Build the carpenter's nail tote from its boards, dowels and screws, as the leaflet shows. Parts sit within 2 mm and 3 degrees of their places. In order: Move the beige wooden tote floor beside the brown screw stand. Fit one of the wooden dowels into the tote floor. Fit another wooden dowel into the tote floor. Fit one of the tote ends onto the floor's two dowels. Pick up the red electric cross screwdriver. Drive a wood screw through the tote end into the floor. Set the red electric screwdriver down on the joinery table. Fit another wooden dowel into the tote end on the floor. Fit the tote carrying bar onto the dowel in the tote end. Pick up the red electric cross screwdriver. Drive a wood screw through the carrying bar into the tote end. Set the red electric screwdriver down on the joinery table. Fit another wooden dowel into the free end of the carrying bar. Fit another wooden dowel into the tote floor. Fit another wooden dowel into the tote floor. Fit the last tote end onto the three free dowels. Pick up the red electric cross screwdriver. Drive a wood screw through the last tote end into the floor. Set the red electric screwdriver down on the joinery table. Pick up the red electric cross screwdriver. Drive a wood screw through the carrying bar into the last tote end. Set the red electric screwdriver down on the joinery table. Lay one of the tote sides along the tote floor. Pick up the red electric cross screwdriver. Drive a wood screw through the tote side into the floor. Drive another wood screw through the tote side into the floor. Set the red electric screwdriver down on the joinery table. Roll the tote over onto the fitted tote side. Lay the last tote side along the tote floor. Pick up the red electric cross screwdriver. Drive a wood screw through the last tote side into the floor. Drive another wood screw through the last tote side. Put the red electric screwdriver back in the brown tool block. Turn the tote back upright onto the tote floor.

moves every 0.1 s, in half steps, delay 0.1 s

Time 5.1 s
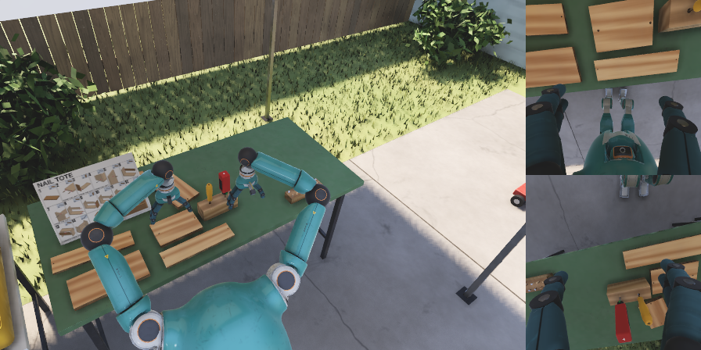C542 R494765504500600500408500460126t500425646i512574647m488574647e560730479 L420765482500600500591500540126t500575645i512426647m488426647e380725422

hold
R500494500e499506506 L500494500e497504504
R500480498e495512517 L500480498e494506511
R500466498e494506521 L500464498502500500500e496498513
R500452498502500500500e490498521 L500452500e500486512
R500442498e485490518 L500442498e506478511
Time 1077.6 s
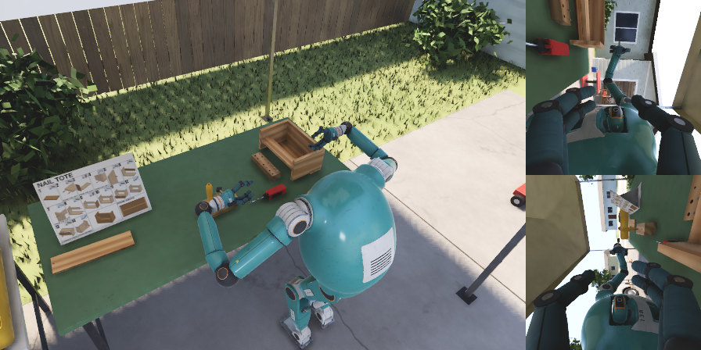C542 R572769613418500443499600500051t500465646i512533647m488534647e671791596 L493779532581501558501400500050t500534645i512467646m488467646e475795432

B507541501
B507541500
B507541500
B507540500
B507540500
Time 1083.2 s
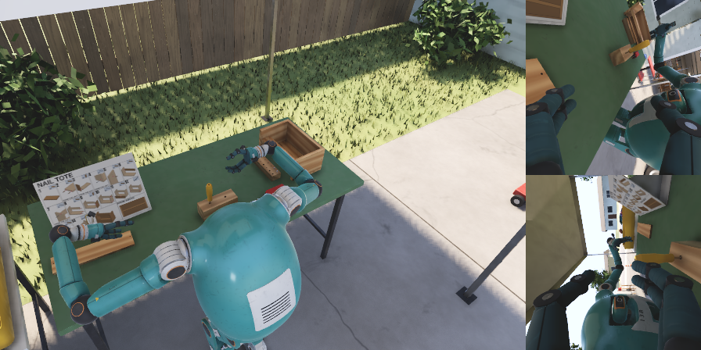C542 R472769566418500443499600500051t500465646i512533647m488534647e572791549 L367791480572549549564425481108t500563646i512438647m488438647e364781392

L458518495502514533500
L456518495502516533500
L458518495504516533500
L458518495502516533500
L458520495501518533500
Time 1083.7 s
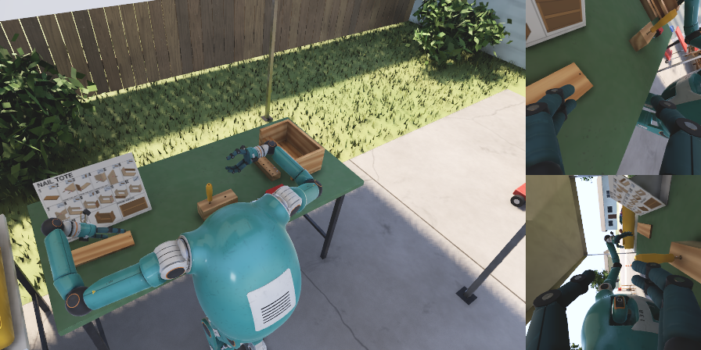C542 R472769566418500443499600500051t500465646i512533647m488534647e572791549 L355796479560568542580449469108t500563646i512438647m488438647e361776396

L458518495501520531500
L456518495499522528500e487472514
L456518495497522528500e486462512
L458518497497522530500e488468512
L458520495497522530500
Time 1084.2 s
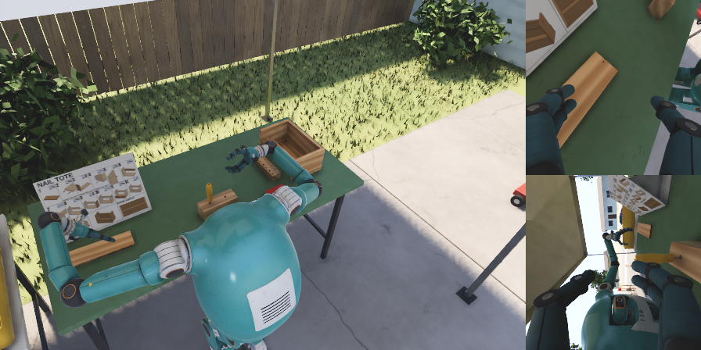C542 R472769566418500443499600500051t500465646i512533647m488534647e572791549 L343802477546583530583471453108t500563646i512438647m488438647e358769400

L458520495499522530500
L458518495497522528500
L458520495495524528500
L456520495494526525500
L456520497492526523500
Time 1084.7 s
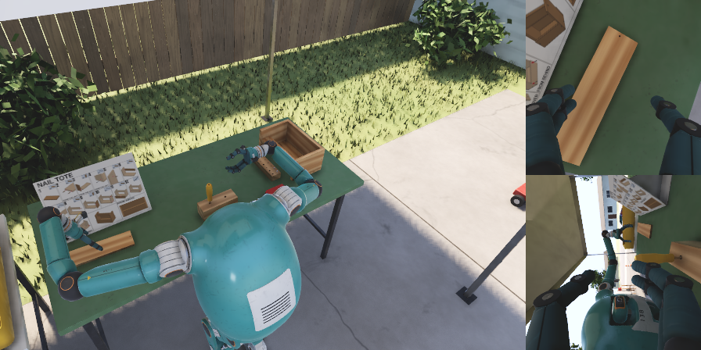C542 R472769566418500443499600500051t500465646i512533647m488534647e572791549 L331807475528594519576490435108t500563646i512438647m488438647e356767404

L456520497490526523500
L458520495490526525500
L458520495490526525500
L458520495492526523500
L462518498492524521500
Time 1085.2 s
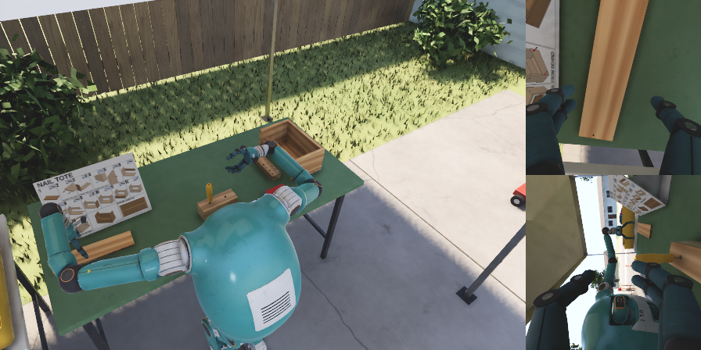C542 R472769566418500443499600500051t500465646i512533647m488534647e572791549 L319813473510599505559498419108t500563646i512438647m488438647e355765410

L468516497493520519500
L480510499496512511500
hold
hold
hold
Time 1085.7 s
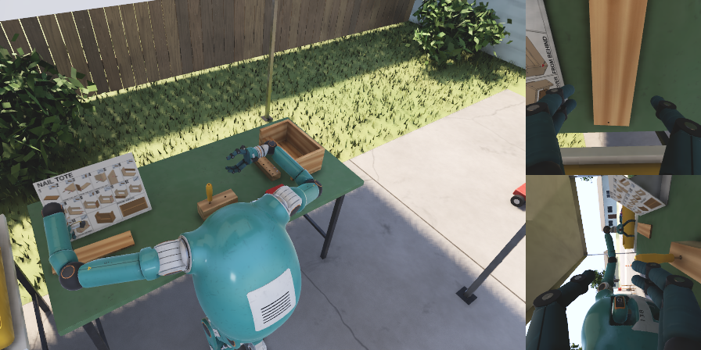C542 R472769566418500443499600500051t500465646i512533647m488534647e572791549 L313815472500600500548500412108t500563646i512438647m488438647e355765411

L500520500
L500540500
L500550500
L500546500500500502500
L502544500
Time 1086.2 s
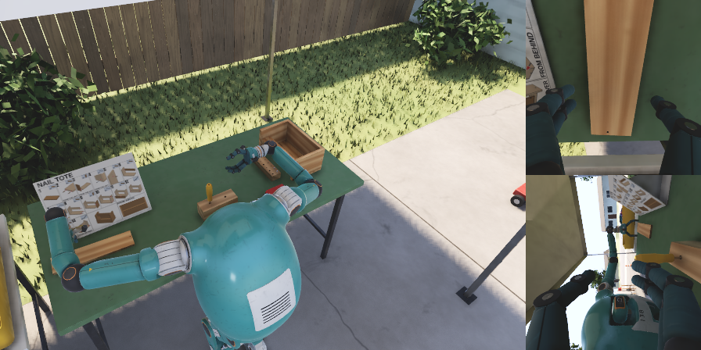C542 R472769566418500443499600500051t500465646i512533647m488534647e572791549 L313825472500600500548500413108t500563646i512438647m488438647e355770411

L502538500
L500522500
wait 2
Lt500493500i500504500m500504500
Lt500485500i500512500m500512500
Li500512500m500512500
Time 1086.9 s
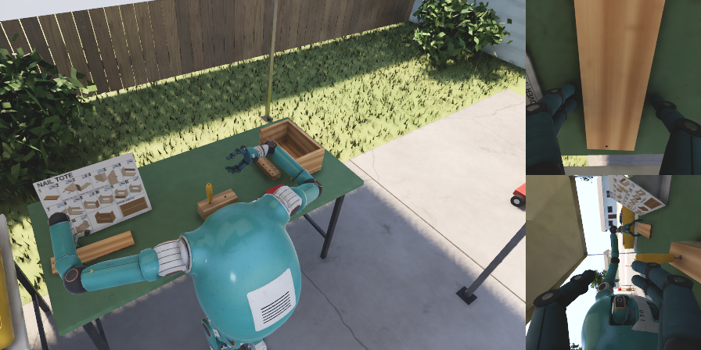C542 R472769566418500443499600500051t500465646i512533647m488534647e572791549 L313830472499600500548500412102t500560646i512440647m488440647e356772411

Lt500492500i500512500m500512500
Lt500496500i500512500m500512500
Lt500504500i500503500m500503500
Lt500492501i500509500m500509500
Lt500478499i500516499m500516499
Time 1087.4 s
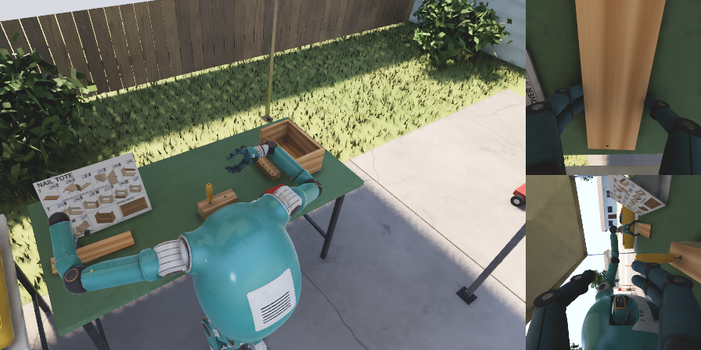C542 R472769566418500443499600500051t500465646i512533647m488534647e572791549 L313830472499600500548500413083t500553646i512452646m488453647e356772411

Lt500474498i500518499m500518499
Lt500472497i500524497m500524497
Lt500470495i500525497m500525497
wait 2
L500486500
L500468500
L500454500
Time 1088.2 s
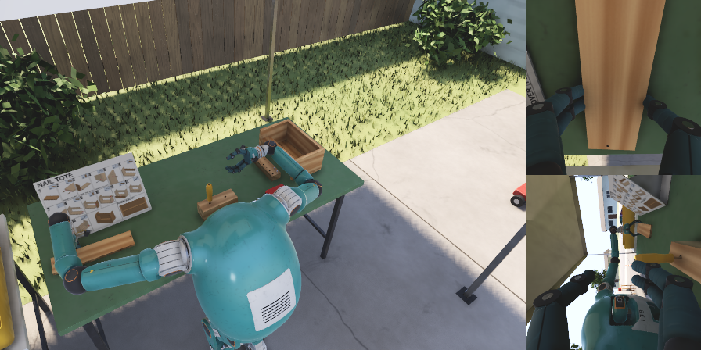C542 R472769566418500443499600500051t500465646i512533647m488534647e572791549 L313828472499600500548500413079t500550645i512454646m488454646e356771411

L503450496
L511456484
L524468466
L538484444
L547494429500500498500
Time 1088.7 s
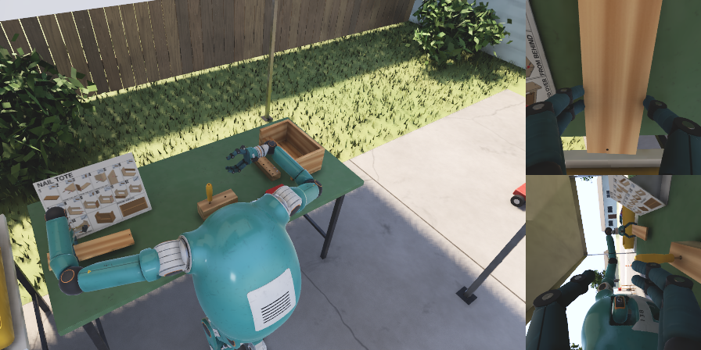C542 R472769566418500443499600500051t500465646i512533647m488534647e572791549 L317818467499600500548500412079t500550645i512454646m488454646e356764401

L549498427
L546498433e523432427
L543498438e525438435
L543498440e531486436
L541502440e532520441
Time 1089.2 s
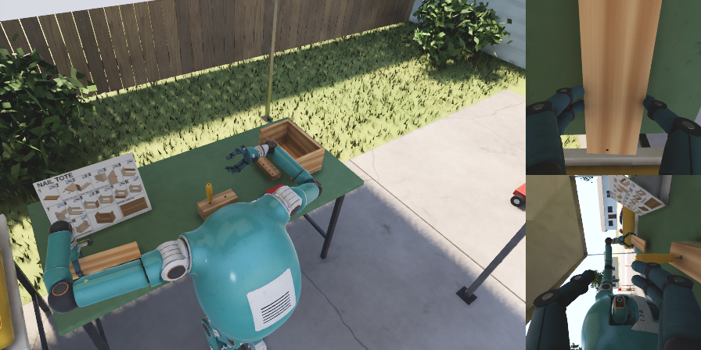C542 R472769566418500443499600500051t500465646i512533647m488534647e571791549 L329817449499600500548500412079t500550645i512454646m488454646e364752381

L531502449e531520447
L523500463e522518467
L511496482e514508480
hold
hold
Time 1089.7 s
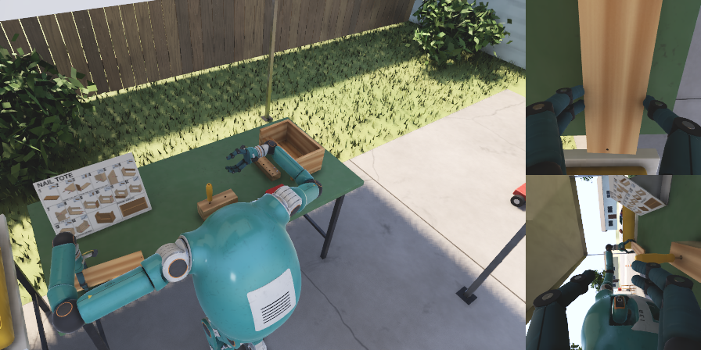C542 R472769566418500443499600500051t500465646i512533647m488534647e571791549 L336817439499600500548500412079t500550645i512454646m488454646e369756372

hold
hold
B500499500
B500498500
B499496500
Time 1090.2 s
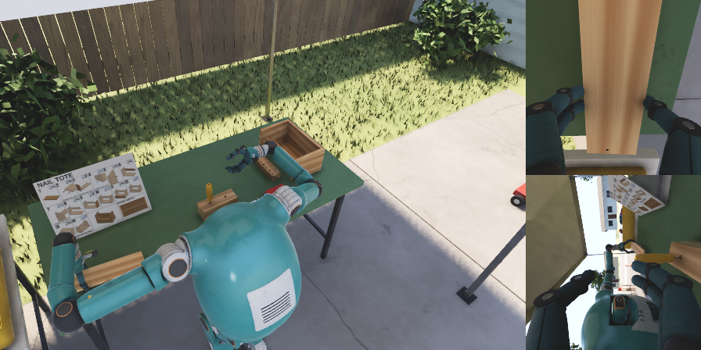C542 R472769566418500443499600500051t500465646i512533647m488534647e572791549 L336817440499600500548500412079t500550645i512454646m488454646e369756373

B499494500
L502498500 B499493500
B499492500
B498490500
B498488500
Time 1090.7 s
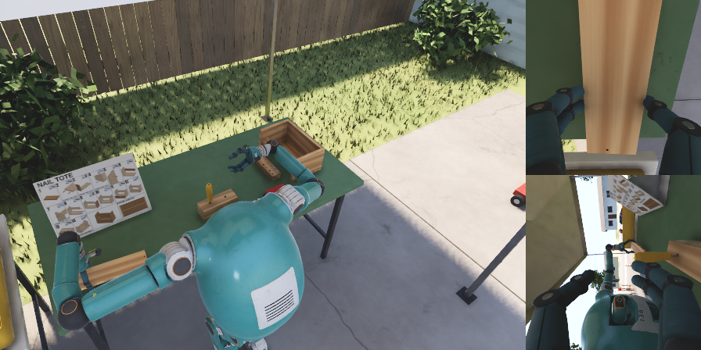C542 R476769568418500443500600500051t500465646i512533647m488534647e575791551 L340818442499600500548500412079t500550645i512454646m488454646e373756374

B498487500
B498485499
B497484499
B497482500
B497481500
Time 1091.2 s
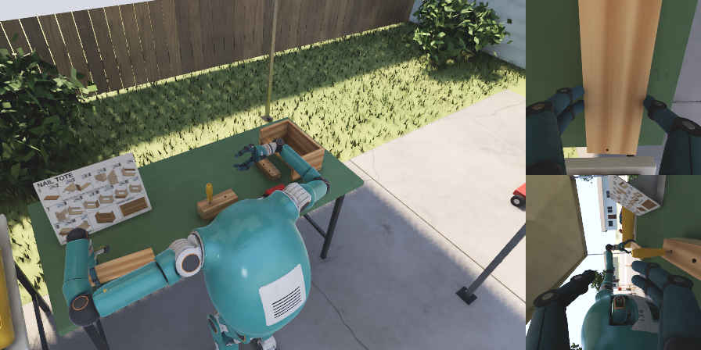C542 R484769571418500443500600500051t500465646i512533647m488534647e583791554 L347817445499600500548500412079t500550645i512454646m488454646e380756378

B497479500
B496478500
B496477500
B496476499
B496474499
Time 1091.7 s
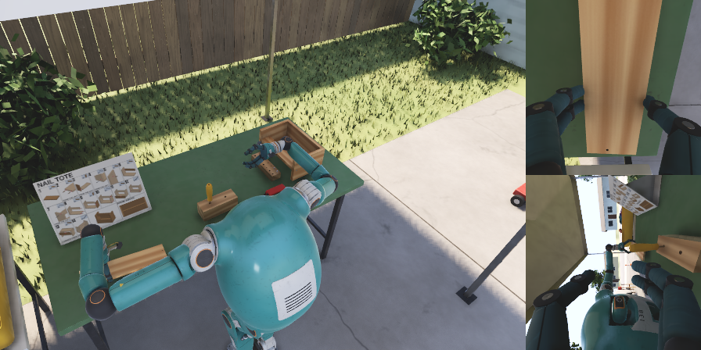C542 R495769577418500443499600500051t500465646i512533647m488534647e594791559 L358817451499600500548500412079t500550645i512454646m488454646e391756384

B496473500
B495472500
B495471499
B495470499
B495468500
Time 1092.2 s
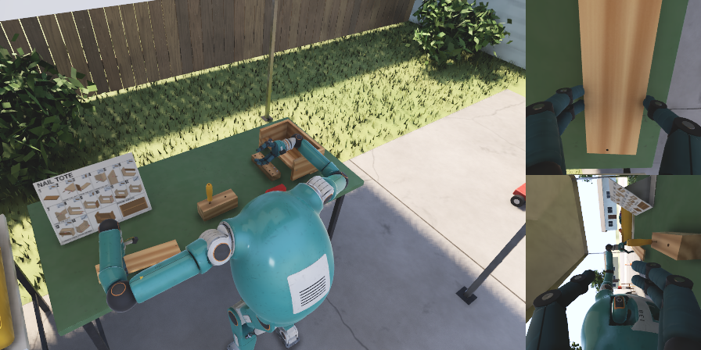C542 R509769584417500444499600500051t500465646i512533647m488534647e609791566 L373817458499600500548500412079t500550645i512454646m488454646e405756391

B495467500
B494466499
B494466499
B494465500
B494464500
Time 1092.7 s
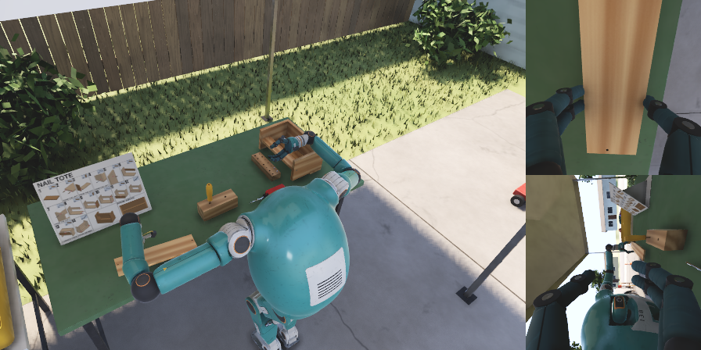C542 R526769592417500444499600500051t500465646i512533647m488534647e626791574 L389817466499600500548500412079t500550645i512454646m488454646e422756399

B494463499
B494463499
B494462499
B494461500
B494460500
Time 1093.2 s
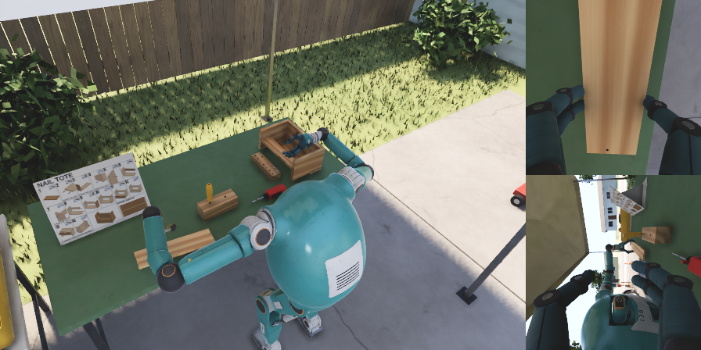C542 R545769601417500444500600500051t500465646i512533647m488534647e645791583 L408817476499600500547500412079t500550645i512454646m488454646e440756408

B493460499
B493460499
B493460499
B494459500
B494459500
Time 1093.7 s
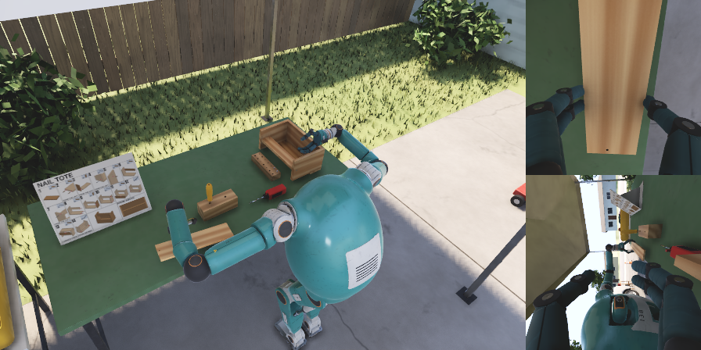C542 R566769610417500444500600500051t500465646i512533647m488534647e665791592 L428817485499600500547500412079t500550645i512454646m488454646e460756418

B493459499
B493459499
B493459499
B493459500
B493458500
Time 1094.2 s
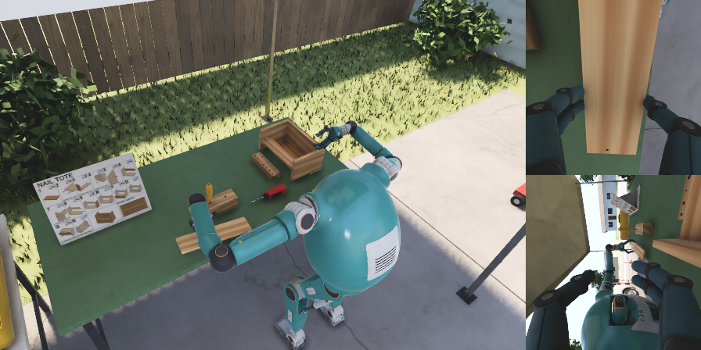C542 R586769620417500444499600500051t500465646i512533647m488534647e686791602 L449817496499600500547500412079t500550645i512454646m488454646e481756428

B494458499
B494459499
B493460499
B493460500
B493460500
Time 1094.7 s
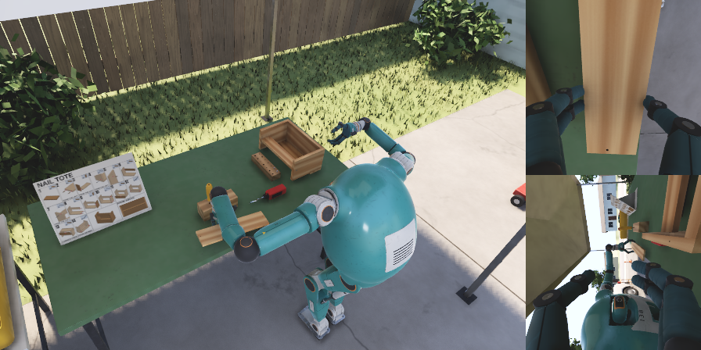C542 R607769630417500444500600500051t500465646i512533647m488534647e706791611 L469817505499600500547500412079t500550645i512454646m488454646e501756438

B494460499
B494461499
B494462499
B494462500
B494463500
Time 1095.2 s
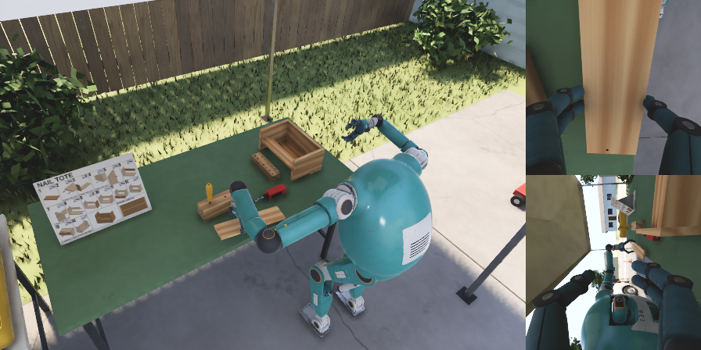C542 R627769639417500445500600500051t500465646i512533647m488534647e726791620 L488817515499600500547500412079t500550645i512454646m488454646e520756447

B494464500
B494464499
B494465499
B494466499
B494467500
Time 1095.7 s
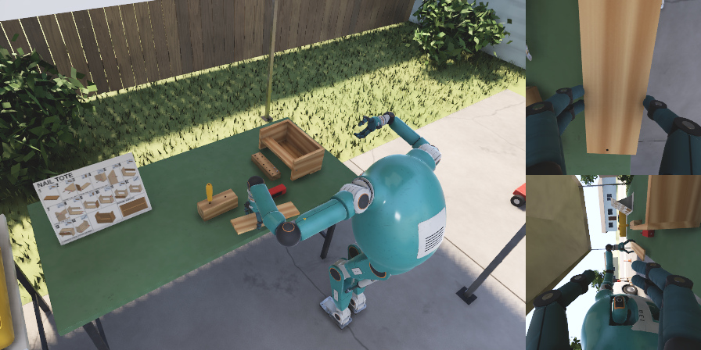C542 R645769647417500445499600500051t500465646i512533647m488534647e744791628 L506817524499600500546500411079t500550645i512454646m488454646e538756456

B495468500
B495469499
B495470499
B495471500
B496473500
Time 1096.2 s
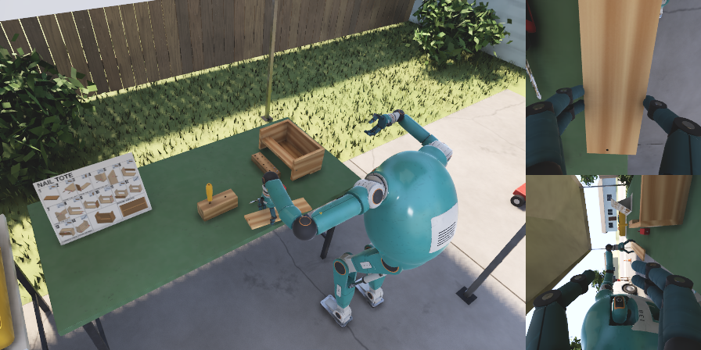C542 R660769654417500445499600500051t500465646i512533647m488534647e760791635 L522817531499600500546500411079t500550645i512454646m488454646e553756463

B496474499
B496475499
B496476500
B496477500
B496479500
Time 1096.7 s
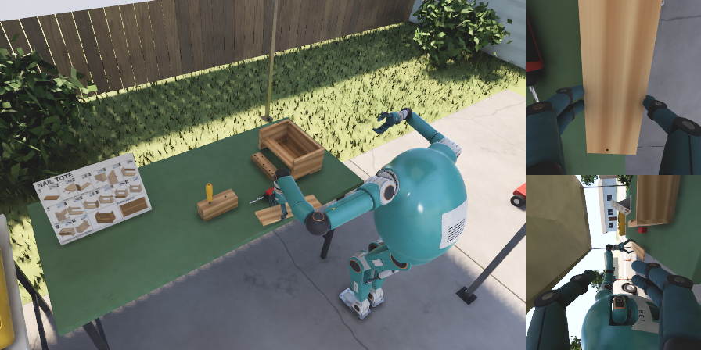C542 R673769660416500445499600500051t500465646i512533647m488534647e772791640 L534817537499600500546500411079t500550645i512454646m488454646e565756469

B497480500
B497482500
B497483499
B498485499
B498486500
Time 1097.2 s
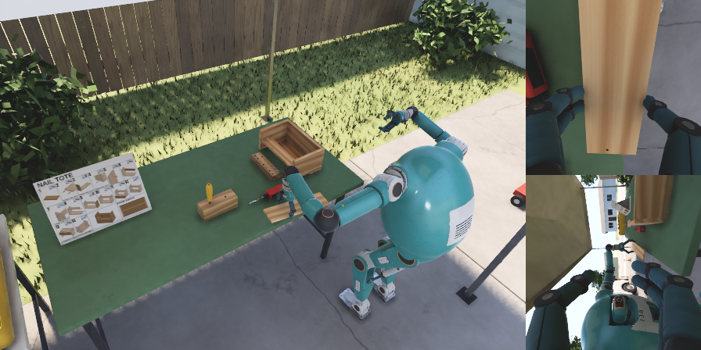C542 R682769664416500445499600500051t500465646i512533647m488534647e781791644 L543817541499600500546500411079t500550645i512454646m488454646e574756473

B498488500
B498489500
B498490500
B499492500
B499494500
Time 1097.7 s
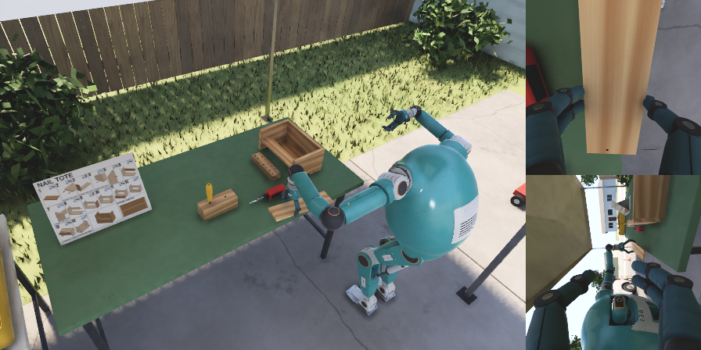C542 R687769666416500445499600500051t500465646i512533647m488534647e786791647 L548817543499600500546500411079t500550645i512454646m488454646e579756475

B499496500
B500497500
hold
B500499501
B500497505
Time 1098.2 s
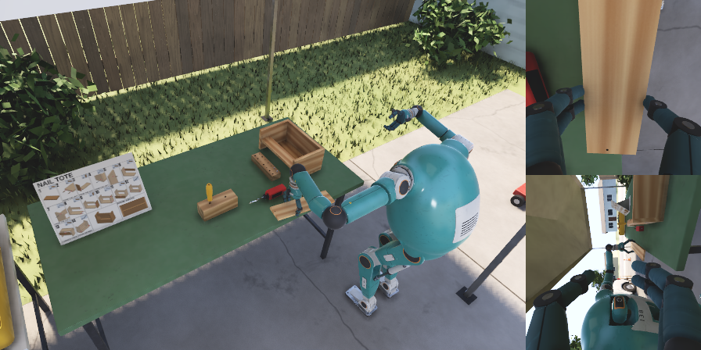C542 R688769667416500445499600500051t500465646i512533647m488534647e788791648 L549817544499600500546500411079t500550645i512454646m488454646e581756476

B500494510
L502498500 B500491514
B500489518
B500487523
B500484528
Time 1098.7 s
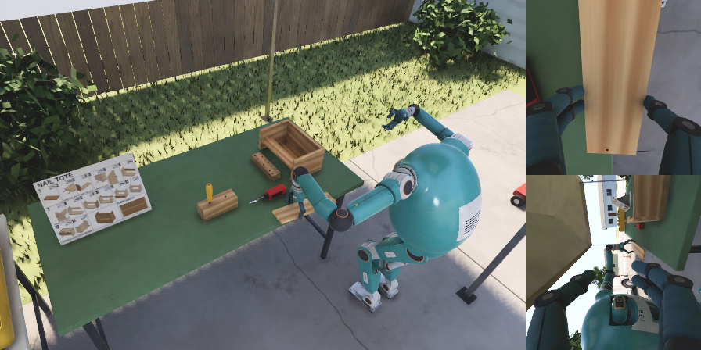C542 R685769669420500440499600500051t500465646i512533647m488534647e785791655 L554817538499600500551500414079t500550645i512454646m488454646e589756472

B500481532
B501479535
B501477539
B501475543
B501473546
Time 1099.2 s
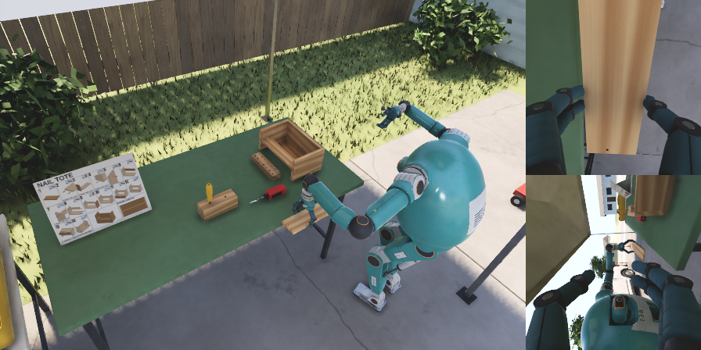C542 R677769672429500430499600500051t500465646i512533647m488534647e779791672 L565818524499600500563500422079t500550645i512454646m488454646e609756463

B501471549
B502469553
B502467556
B502466558
B502464560
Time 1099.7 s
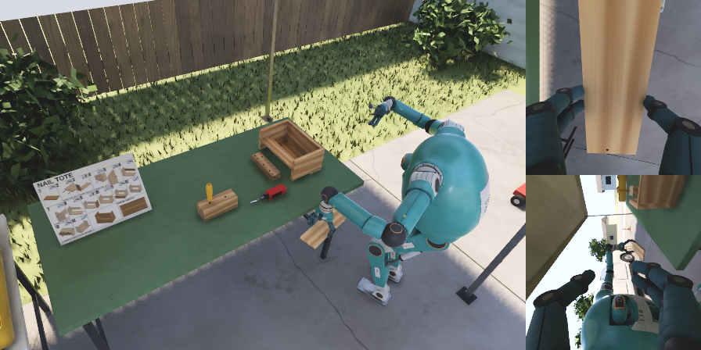C542 R666769675444500417499600500051t500465646i512533647m488534647e764791695 L585817507500600500577500436079t500550645i512454646m488454646e641756457

B502463563
B502462564
B502462565
B502461567
B503461568
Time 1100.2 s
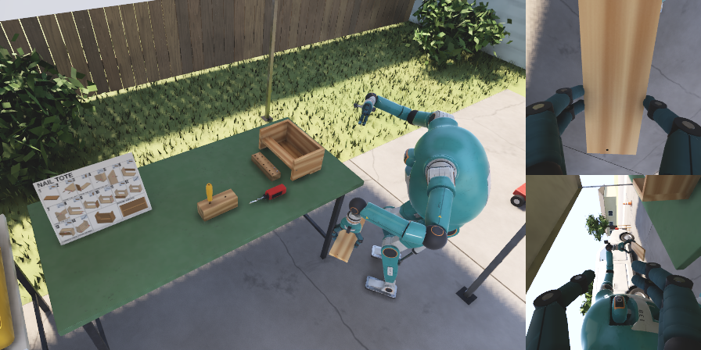C542 R651769674466500406499600500051t500465646i512533647m488534647e742791718 L614817493500600500590500457079t500550645i512454646m488454646e680756457

B503460568
B503460568
B502460568
B502460568
B502460568
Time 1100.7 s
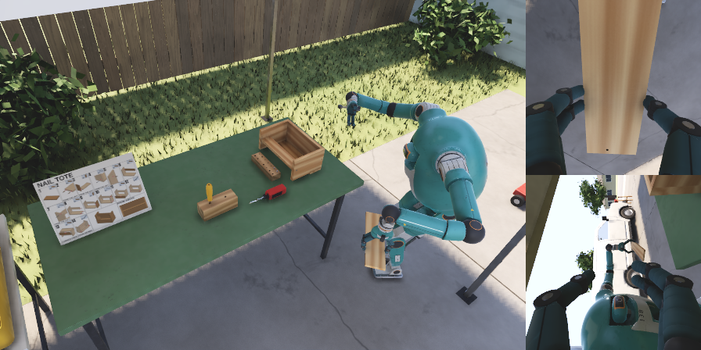C542 R636769671491500400499600500051t500465646i512533647m488534647e712791736 L646817485500600499598500481079t500550645i512454646m488454646e719756468

B503461567
B503462565
B502463563
B502464562
B502465560
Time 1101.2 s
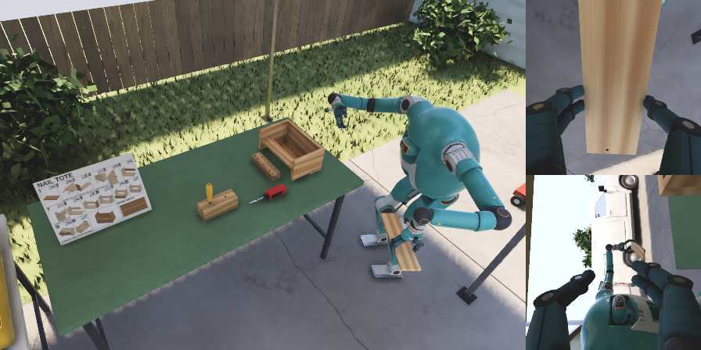C542 R623769663516500401499600500051t500465646i512533647m488534647e681791746 L678817486500600499600500506079t500550645i512454646m488454646e753756487

B502466557
B501468554
B501470551
B501472548
B501474545
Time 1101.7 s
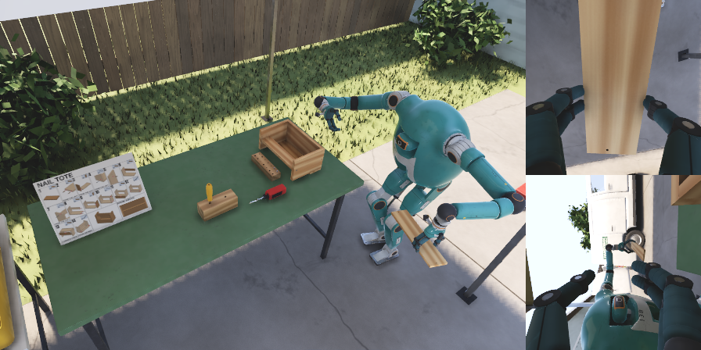C542 R614769655535500406500600499051t500465646i512533647m488534647e654791748 L703817493500600499597500525079t500550645i512454646m488454646e776756508

B501476542
B501477538
B501480534
B501483530
B500485525
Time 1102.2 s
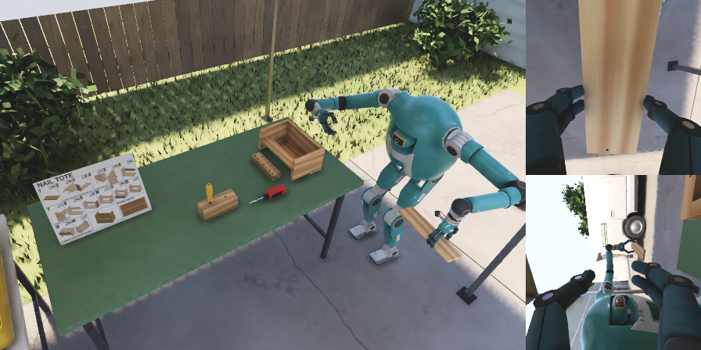C542 R608769649548500412500600499051t500465646i512533647m488534647e636791746 L720817500500600499592500539079t500550645i512454646m488454646e790756526

B500487521
B500490517
B500493513
B500496508
B500498503
